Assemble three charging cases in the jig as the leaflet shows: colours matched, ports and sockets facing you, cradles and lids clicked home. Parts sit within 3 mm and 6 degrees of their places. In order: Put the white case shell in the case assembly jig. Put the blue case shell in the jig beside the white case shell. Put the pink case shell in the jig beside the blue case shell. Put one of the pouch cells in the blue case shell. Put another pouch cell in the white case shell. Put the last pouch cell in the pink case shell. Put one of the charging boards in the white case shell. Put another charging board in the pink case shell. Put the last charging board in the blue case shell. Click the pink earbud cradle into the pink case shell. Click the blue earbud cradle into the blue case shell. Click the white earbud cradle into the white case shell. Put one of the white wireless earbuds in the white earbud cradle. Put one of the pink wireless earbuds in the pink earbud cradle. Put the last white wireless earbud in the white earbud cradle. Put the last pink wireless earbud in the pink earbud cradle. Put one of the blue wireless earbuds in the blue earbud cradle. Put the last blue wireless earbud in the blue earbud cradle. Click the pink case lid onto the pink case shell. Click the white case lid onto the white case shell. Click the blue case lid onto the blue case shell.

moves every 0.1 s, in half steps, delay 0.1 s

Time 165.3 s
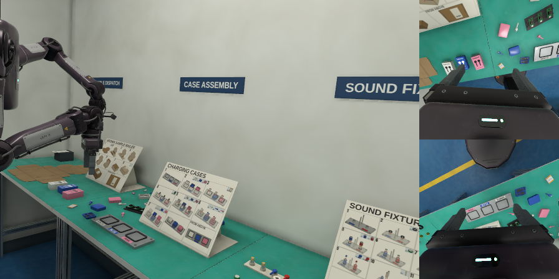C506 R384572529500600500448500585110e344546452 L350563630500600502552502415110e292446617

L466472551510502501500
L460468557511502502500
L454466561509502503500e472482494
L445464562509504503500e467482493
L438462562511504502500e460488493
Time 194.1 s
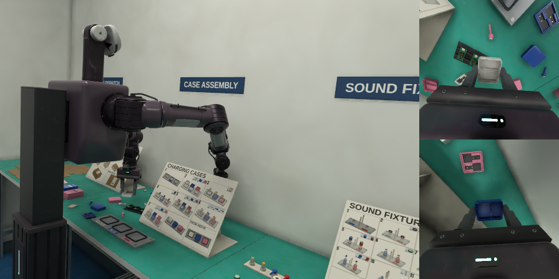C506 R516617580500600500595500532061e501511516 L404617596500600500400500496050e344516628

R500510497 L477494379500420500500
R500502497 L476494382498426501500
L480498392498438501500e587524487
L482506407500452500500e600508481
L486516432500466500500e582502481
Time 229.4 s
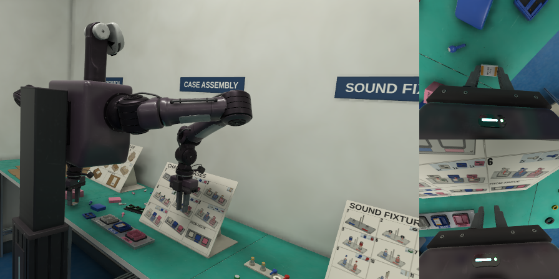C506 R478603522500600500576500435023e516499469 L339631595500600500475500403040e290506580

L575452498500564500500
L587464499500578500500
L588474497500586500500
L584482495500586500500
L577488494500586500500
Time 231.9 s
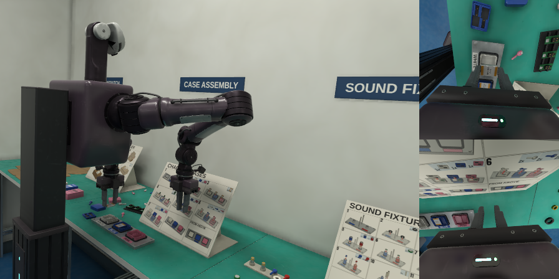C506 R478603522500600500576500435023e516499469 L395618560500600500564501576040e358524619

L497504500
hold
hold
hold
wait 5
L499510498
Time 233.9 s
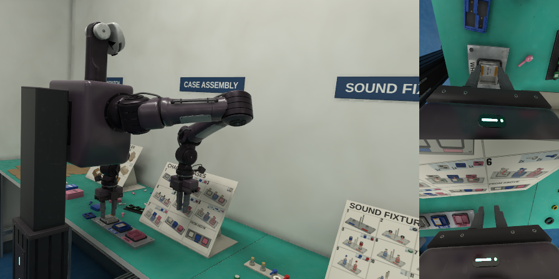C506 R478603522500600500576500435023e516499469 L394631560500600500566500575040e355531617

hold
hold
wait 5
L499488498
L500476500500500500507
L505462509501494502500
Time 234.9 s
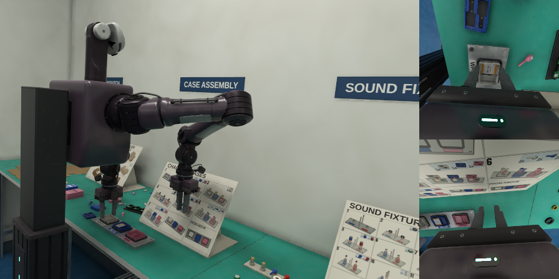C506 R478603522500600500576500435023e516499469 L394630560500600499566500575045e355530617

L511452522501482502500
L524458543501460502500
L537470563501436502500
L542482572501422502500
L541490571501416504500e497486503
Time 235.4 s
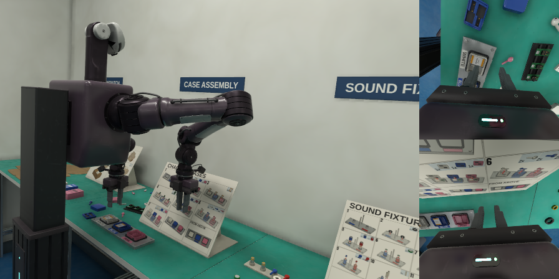C506 R478603522500600500576500435023e516499469 L400619569499600500540500592052e353523619

L538496568501412504500e503488503
L537498563500412503500e503494500
L535500558500412503500
L532500554500412503500
L532500552500412503500
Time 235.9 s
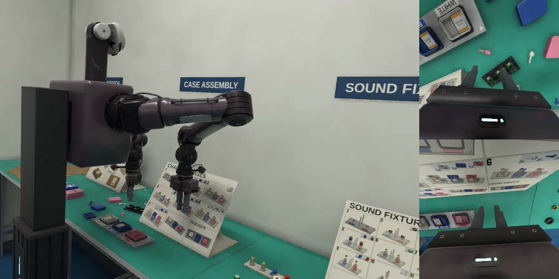C506 R478603522500600500576500435023e516499469 L411618588496600498458501591052e352521619

L532500552498412501500
L532500552498414501500
L532500552498412501500
L532500549498412501500e513506499
L532498549497414500500e513506499
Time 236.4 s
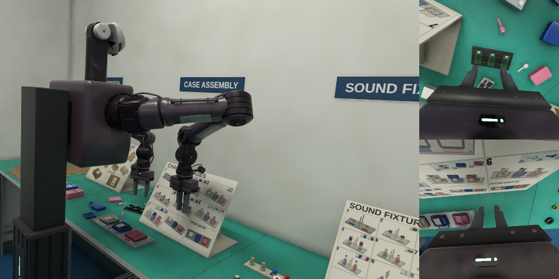C506 R478603522500600500576500435023e516499469 L420618603498600493404500528052e353524619

L534498550499412498500e513506499
L531498550499412498500
L532498552499412498500
L533498553499412498500
L535498555497412497500
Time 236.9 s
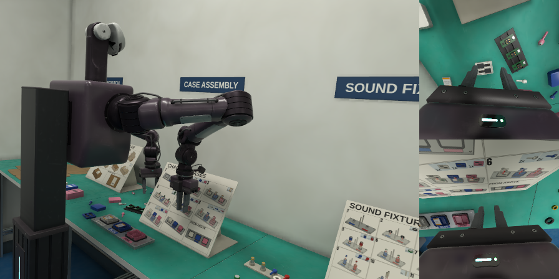C506 R478603522500600500576500435023e516499469 L429618618505600492416500446052e356526618

L536498556497414497500
L537496561500414497500
L537496563500412497500
L540498566500412497500
L541500571502416496500
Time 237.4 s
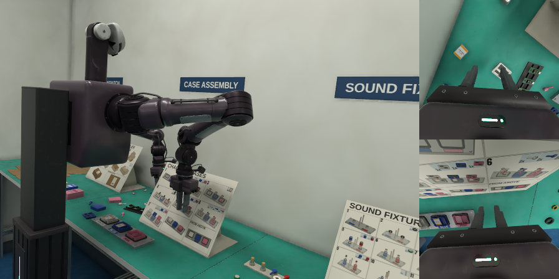C506 R478603522500600500576500435023e516499469 L440618635513599498485500401052e362530617

L540504566502426496500e565502489
L533510559502440499500
L524516543502456499500
L514522525502470499500
L505516512502486499500
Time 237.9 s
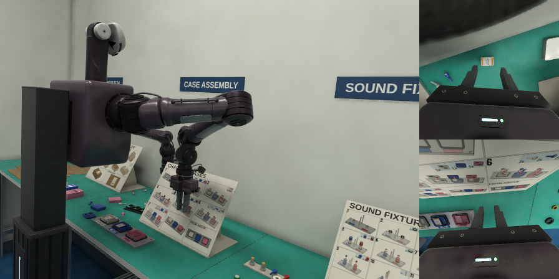C506 R478603522500600500576500435023e516499469 L450621652513599507548500412052e378531614

L500508503502496499500
hold
hold
hold
hold
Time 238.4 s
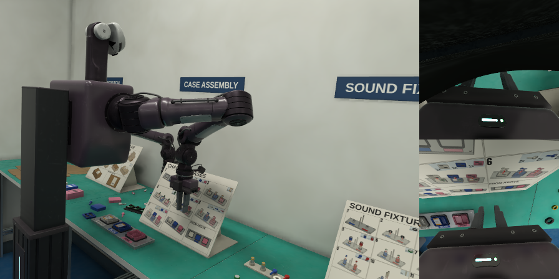C506 R478603522500600500576500435023e516499469 L451624654513599508554500416052e380533612

hold
L495498497
hold
hold
hold
L497512497
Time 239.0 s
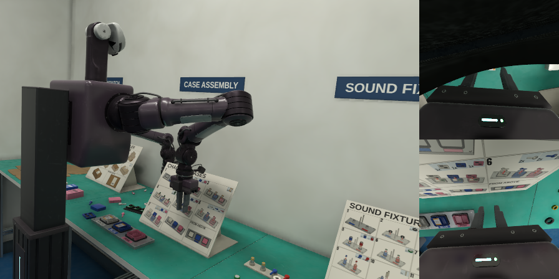C506 R478603522500600500576500435023e516499469 L451624654513599508554500416052e380533613

L496524495
L496532495
L497536497
L497534497
L497528497
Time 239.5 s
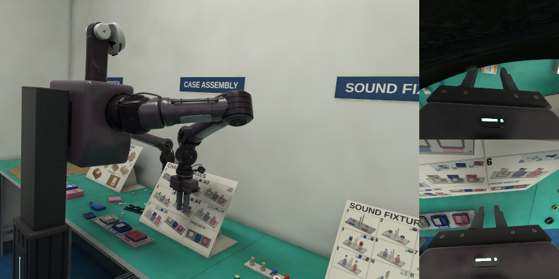C506 R478603522500600500576500435023e516499469 L450632653513599508554500416052e382536611

L497518497
L496510498
hold
L497500497
L497498497500500500486
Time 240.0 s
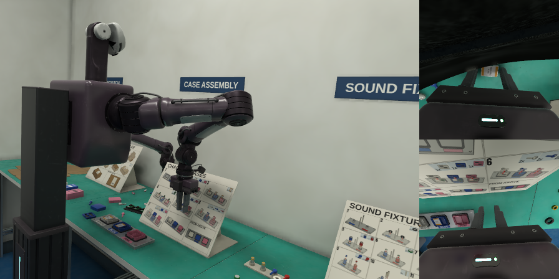C506 R478603522500600500576500435023e516499469 L450636654513599508554500416052e385538609

hold
hold
hold
hold
hold
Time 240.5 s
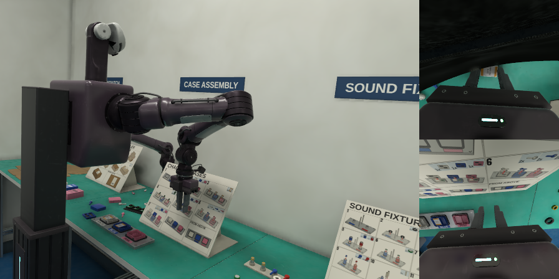C506 R478603522500600500576500435023e516499469 L450636654513599508554500416040e385538609

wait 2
L496488495
L496474495
L494454490
L489440478500502500500
L478434450500510500500
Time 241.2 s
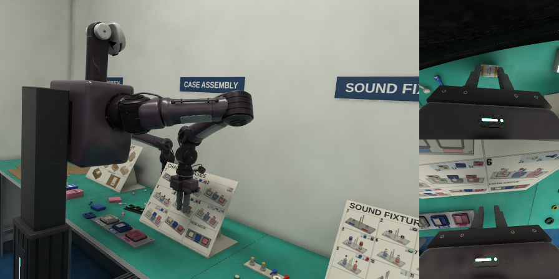C506 R478603522500600500576500435023e516499469 L450629652513599508553500415040e381536611

L465436424500518500500
L458448404500524500500
L453462392500528500500
L452472388498532501500
L452476385498534501500e451484505
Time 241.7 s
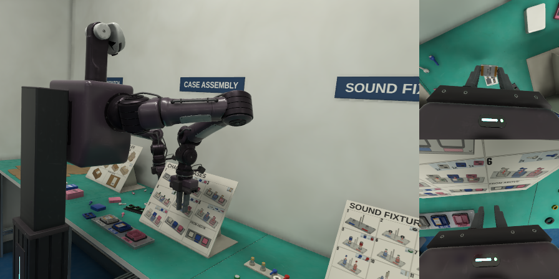C506 R478603522500600500576500435023e516499469 L440615628515599506535501406040e359533616

L452478385498536501500e460468509
L449480385498538501500e464476505
L454480384497540500500e474476504
L461480380497542500500e498476504
L475484378498542501500e525478507
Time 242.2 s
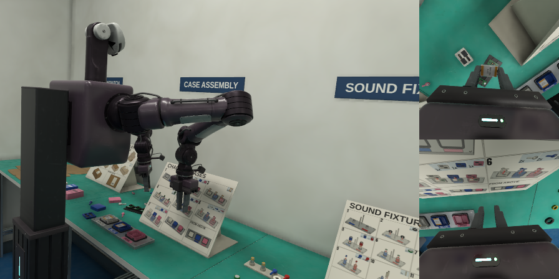C506 R478603522500600500576500435023e516499469 L427608597516599501499501400040e347527618

L488492375498542501500e555480508
L501500374498540501500e579490505
L508504376500538500500e601494497
L514508376500538500500e616498486
L516514376500536500500e621510474
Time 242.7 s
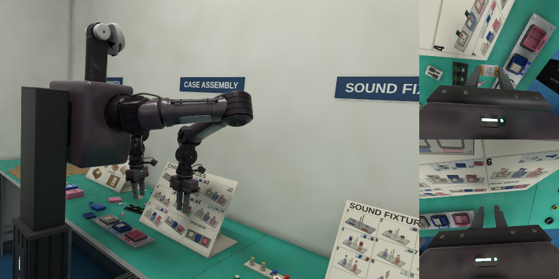C506 R478603522500600500576500435023e516500469 L426608563515599495461501408040e364523619

L518518378498532501500e620516461
L519520385498528501500e618510447
L518524402499522498500e594512447
L514526422499516498500
L508526445500510500500
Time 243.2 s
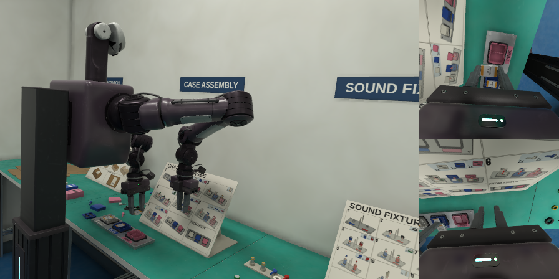C506 R478603522500600500576500435023e516499469 L432614532512599491438500421040e397526606

L504522468500506500500
L500516484499504498500
L498510494
hold
hold
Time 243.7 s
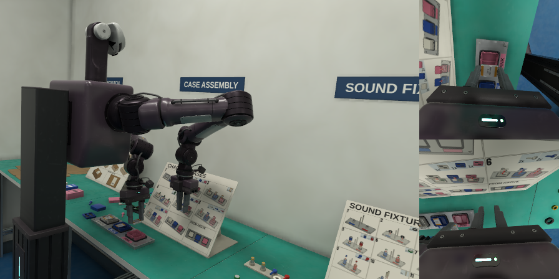C506 R478603522500600500576500435023e516499469 L433619525512599490435500424040e403531600

hold
hold
hold
L497500503
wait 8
L496510501
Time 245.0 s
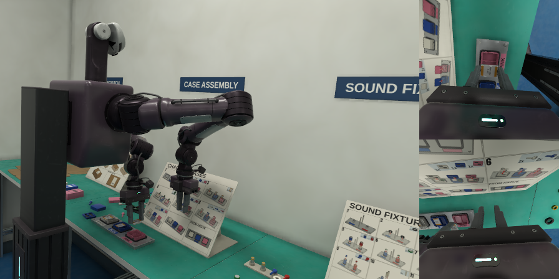C506 R478603522500600500576500435023e516499469 L433619526512599490435500424040e403531600

L494522502
L494530502500502500500
L493532501
L494530500
L497526500
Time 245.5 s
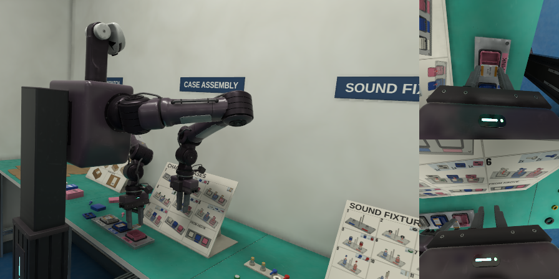C506 R478603522500600500576500435023e516499469 L432625526512599490434500425040e401534600

L497518500
L497510500500500500505
hold
hold
hold
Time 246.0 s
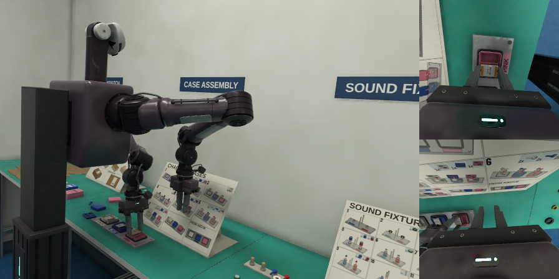C506 R478603522500600500576500435023e516499469 L432630526512599490434500425040e401537600

hold
hold
hold
hold
L497490500
L497476503500500500478e504482505
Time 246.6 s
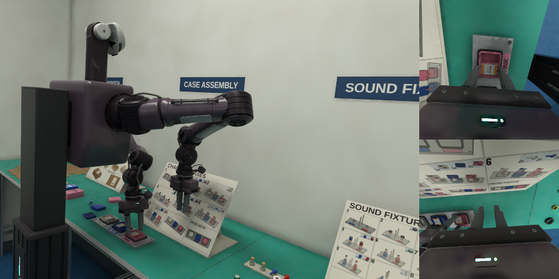C506 R478603522500600500576500435023e516499469 L432630526512599490434500425045e401537600

L494458511e501468513
L490448525501498502500
L481454557501494502500
L472468586503492503500
L463482607504490505500
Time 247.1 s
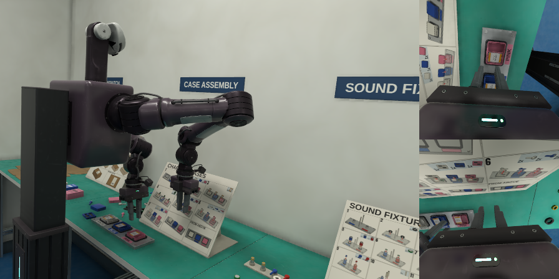C506 R478603522500600500576500435023e516499469 L430619536511599491437500423023e397529605

L461492617504490505500
L461496619505488506500e398460544
L460496621505486506500
L461496619504486507500
L461494619504486507500
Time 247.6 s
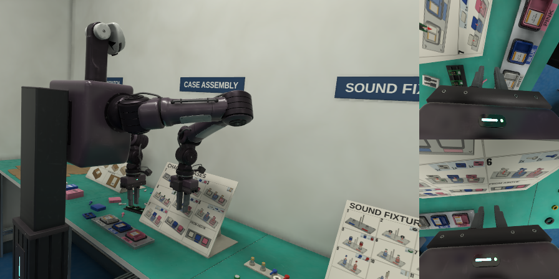C506 R478603522500600500576500435023e516499469 L419617569507600496446500416023e369519618

L461492619505486506500
L461492617505486506500e431472500
L467498601504490507500
L473506582504494505500
L481518554503496503500
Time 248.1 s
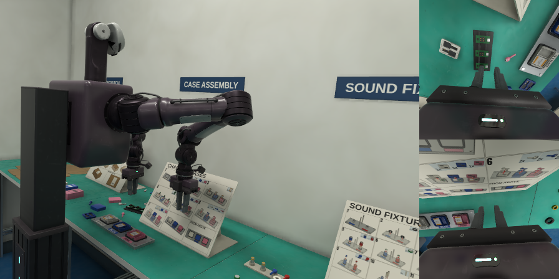C506 R478603522500600500576500435023e516499469 L409616600501600499456500410023e347512619

L490524531501496502500
L495518512
L498510501
hold
hold
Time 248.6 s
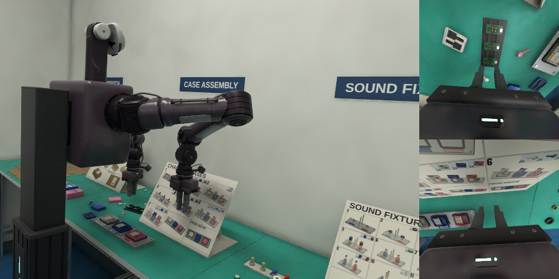C506 R478603522500600500576500435023e516499469 L407620606500600500458500409023e344514619

L499500498
hold
hold
hold
L500498497
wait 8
L497512497500502500500
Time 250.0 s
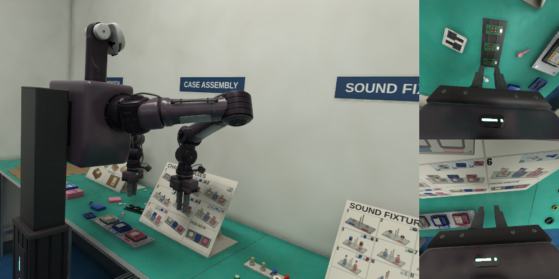C506 R478603522500600500576500435023e516499469 L407620606500600500458500409023e345514619

L499526496
L499534496500502500500
L497536497
L497534497
L499528498
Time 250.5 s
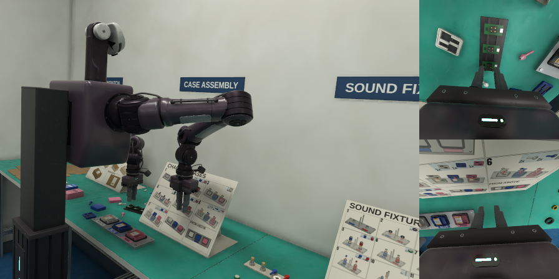C506 R478603522500600500576500435023e516499469 L407628605500600500456500410023e347517619

L499520498
L499512498
hold
hold
L499498498500500500489
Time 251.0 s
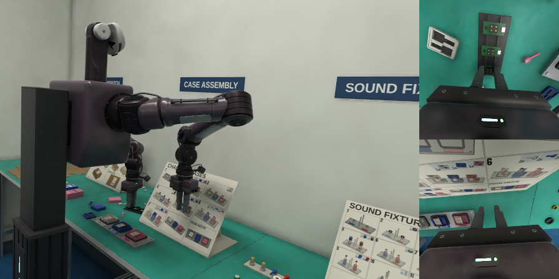C506 R478603522500600500576500435023e516499469 L407633605500600500457500410023e348520619

hold
hold
hold
hold
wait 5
R502500490 L499490498
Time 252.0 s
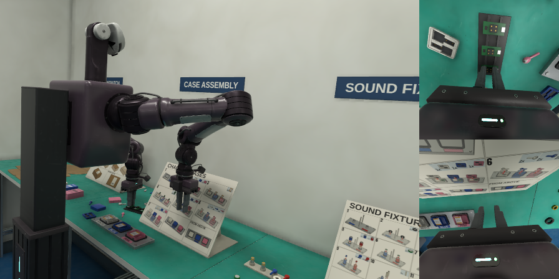C506 R478603522500600500576500435023e516499469 L407633606500600500457500410013e348520619

R507502481e500516473 L500476497e497484503
R512508465e500528452 L501456492502502499500e493476504
R515518450 L503442482e491472502
R511534440e490534429 L507444457500504500500
R504548435e486548427 L513454430500506500500
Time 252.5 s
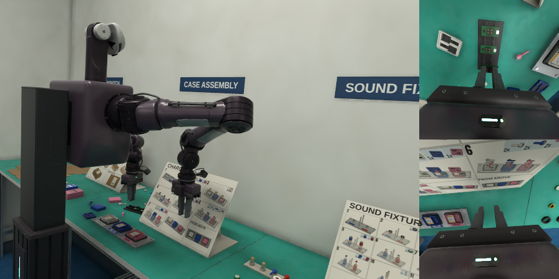C506 R481606514500600500576500435023e515504459 L408622603501600500455501410013e346515619

R500552449e485546447 L519470406500510500500
R501548467e489534472 L523486390498512501500
R501536486e496520493 L523494384498514501500
R500522497e498514501 L522496382500514500500
R497510500e501508502 L523494381500514500500
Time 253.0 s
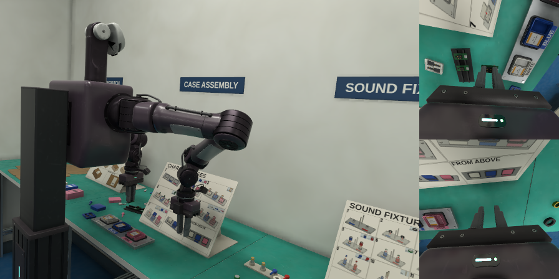C506 R482618504500600500576500435023e512514446 L414617574500600500446500416013e362516620

L522492380500514500500
L520490384500514500500e626502453
L518492393499512498500e617490442
L515506415499508498500e595492441
L508520437498506501500e568502451
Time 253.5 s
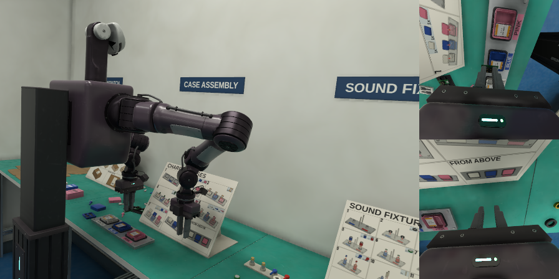C506 R481619504500600500576500435023e512515446 L420615543501600500436500423013e395518609

L504522465
L499520487
L497512500
hold
hold
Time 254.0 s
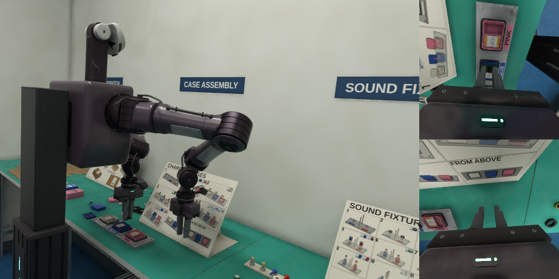C506 R481619504500600500576500435023e512515446 L421620537500600500435500424013e405521601

hold
hold
B500501500
B500509500
L497500500 B500524500
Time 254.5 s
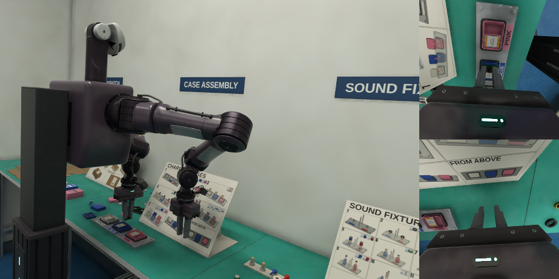C506 R481619504500600500576500435023e512515446 L421620537500600500435500424013e405521602

B500538500
B500548501
B499550501
B499545501
B500532500
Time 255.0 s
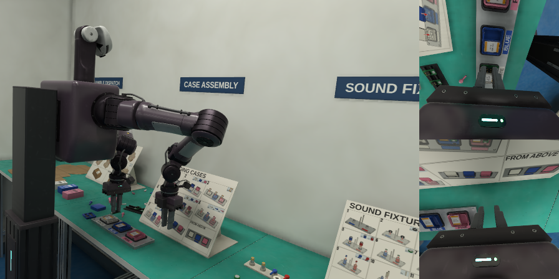C506 R462619520500600499576499435023e497515461 L403620553500600499435499424013e388521616

B500516500
hold
hold
hold
L494498502502500499500
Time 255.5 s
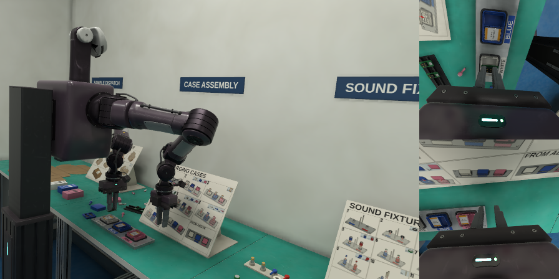C506 R459620523500600500576500435023e489515465 L400620555500600500435500424013e382521621

hold
hold
hold
hold
hold
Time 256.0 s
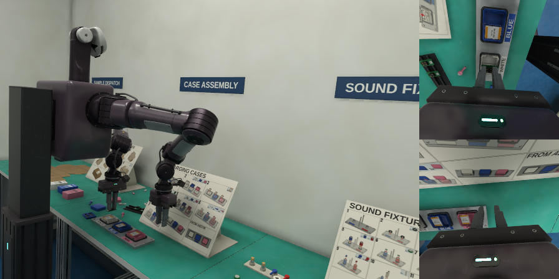C506 R458619523500600500576500435023e490515466 L399620556500600500435500424013e382521621

R496498501
R489494509500496500500
R485490519500492500500
R475486535500484500500
R463480551500472500500
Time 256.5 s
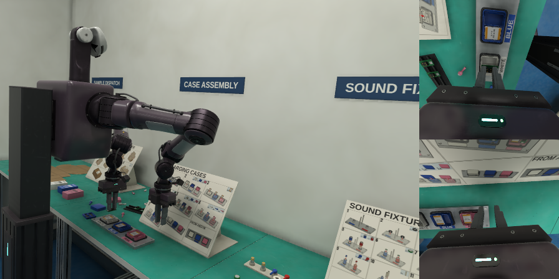C506 R457618526500600500579500438023e491515469 L399620556500600500435500424013e382521621

R450472570500456500500
R439468585499442498500
R433464593500428497500e497484649
R430464596500420500500e482478641
R430466596500416500500e465468634 Le500498500
